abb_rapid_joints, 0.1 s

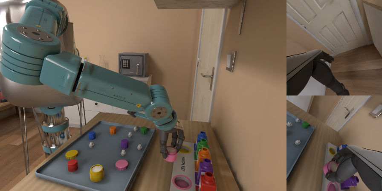R joints -16 70 0 87 100 -38 -46, 380 -506 91, 0 0 -100, 90 43 0, 36, tips 15 21 124, 21 72 125, 4 72 125. L joints -25 52 -4 117 21 -44 35, 336 368 44, 0 0 -100, -100 0 0, 96, tips 15 12 123, 21 -106 124, 4 -106 125. Torso joints 382. Base. Camera 111 -915 419, 37 89 -28, 93 -38 2
T_ROB_R: MoveAbsJ [-16.0,70.5,-0.3,86.8,99.6,-38.3,-46.2], vmax, fine, tool0;
T_ROB_R: g_MoveTo 36.4;
T_ROB_R: Set_thumb [15.2,20.6,124.3];
T_ROB_R: Set_index [20.7,72.1,125.2];
T_ROB_R: Set_middle [3.8,72.0,124.9];
T_ROB_L: MoveAbsJ [-24.6,51.5,-4.3,117.2,21.0,-44.4,34.8], vmax, fine, tool0;
T_ROB_L: g_MoveTo 96.0;
T_ROB_L: Set_thumb [15.2,11.9,123.1];
T_ROB_L: Set_index [21.2,-105.6,124.2];
T_ROB_L: Set_middle [4.1,-106.2,125.3];
Set_torso [381.9];
Set_base [0.0,0.0,0.0];

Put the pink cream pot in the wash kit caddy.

T_ROB_R: MoveAbsJ [-7.5,66.9,-1.0,73.2,103.8,-46.5,-58.6], vmax, fine, tool0;
T_ROB_R: g_MoveTo 22.0;
T_ROB_R: Set_thumb [16.1,33.3,122.1];
T_ROB_R: Set_index [20.3,63.5,123.5];
T_ROB_R: Set_middle [4.0,68.4,124.1];
Set_base [0.0,-0.1,0.0];
